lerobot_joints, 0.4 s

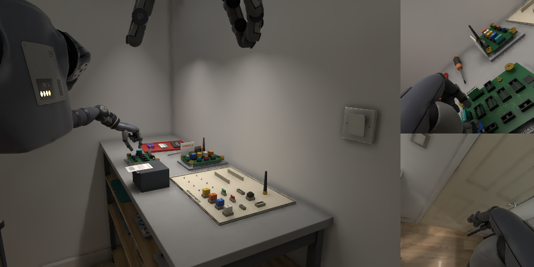R joints 118 73 -77 131 91 -95 58, 400 -269 454, 0 0 -100, 100 0 0, 96, tips 15 -12 123, 21 106 124, 4 106 125, -13 107 122, -28 104 102. L joints -43 25 70 89 84 -57 -49, 162 690 76, 20 7 -98, -92 -33 -21, 11, tips 15 -28 124, 15 -66 126, 7 -43 74, -10 -40 66, -21 -39 59. Torso joints 819. Base. Camera 390 -574 414, 6 97 -21, 100 -6 0
{"right_j1.pos": 118.3, "right_j2.pos": 73.4, "right_j3.pos": -77.0, "right_j4.pos": 131.4, "right_j5.pos": 91.2, "right_j6.pos": -95.1, "right_j7.pos": 57.9, "right_grip.pos": 100, "right_thumb_x.pos": 15.0, "right_thumb_y.pos": -12.0, "right_thumb_z.pos": 123.1, "right_index_x.pos": 21.1, "right_index_y.pos": 105.6, "right_index_z.pos": 124.2, "right_middle_x.pos": 4.0, "right_middle_y.pos": 106.3, "right_middle_z.pos": 125.3, "right_ring_x.pos": -12.5, "right_ring_y.pos": 106.7, "right_ring_z.pos": 121.6, "right_little_x.pos": -28.1, "right_little_y.pos": 104.4, "right_little_z.pos": 102.2, "left_j1.pos": -43.3, "left_j2.pos": 25.2, "left_j3.pos": 70.1, "left_j4.pos": 89.2, "left_j5.pos": 83.9, "left_j6.pos": -56.6, "left_j7.pos": -49.4, "left_grip.pos": 12, "left_thumb_x.pos": 15.1, "left_thumb_y.pos": -28.1, "left_thumb_z.pos": 124.4, "left_index_x.pos": 15.1, "left_index_y.pos": -65.7, "left_index_z.pos": 125.7, "left_middle_x.pos": 6.7, "left_middle_y.pos": -43.2, "left_middle_z.pos": 74.1, "left_ring_x.pos": -9.8, "left_ring_y.pos": -39.9, "left_ring_z.pos": 65.7, "left_little_x.pos": -21.2, "left_little_y.pos": -39.0, "left_little_z.pos": 59.4, "t1.pos": 819.4, "forward.pos": 0.0, "left.pos": 0.0, "turn_left.pos": 0.0}

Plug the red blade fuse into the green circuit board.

{"right_j1.pos": 118.3, "right_j2.pos": 73.3, "right_j3.pos": -77.0, "right_j4.pos": 131.5, "right_j5.pos": 91.2, "right_j6.pos": -95.2, "right_j7.pos": 58.0, "right_grip.pos": 100, "right_thumb_x.pos": 14.9, "right_thumb_y.pos": -12.0, "right_thumb_z.pos": 123.1, "right_index_x.pos": 21.1, "right_index_y.pos": 105.6, "right_index_z.pos": 124.3, "right_middle_x.pos": 3.9, "right_middle_y.pos": 106.3, "right_middle_z.pos": 125.3, "right_ring_x.pos": -12.6, "right_ring_y.pos": 106.7, "right_ring_z.pos": 121.6, "right_little_x.pos": -28.2, "right_little_y.pos": 104.3, "right_little_z.pos": 102.2, "left_j1.pos": -44.7, "left_j2.pos": 22.8, "left_j3.pos": 64.6, "left_j4.pos": 107.7, "left_j5.pos": 69.3, "left_j6.pos": -55.4, "left_j7.pos": -26.9, "left_grip.pos": 4, "left_thumb_x.pos": 15.2, "left_thumb_y.pos": -31.0, "left_thumb_z.pos": 124.3, "left_index_x.pos": 15.2, "left_index_y.pos": -60.0, "left_index_z.pos": 125.7, "left_middle_x.pos": 5.7, "left_middle_y.pos": -43.2, "left_middle_z.pos": 74.1, "left_ring_x.pos": -9.8, "left_ring_y.pos": -39.9, "left_ring_z.pos": 66.7, "left_little_x.pos": -21.2, "left_little_y.pos": -39.0, "left_little_z.pos": 60.4, "t1.pos": 819.3, "forward.pos": 0.0, "left.pos": 0.0, "turn_left.pos": 0.0}
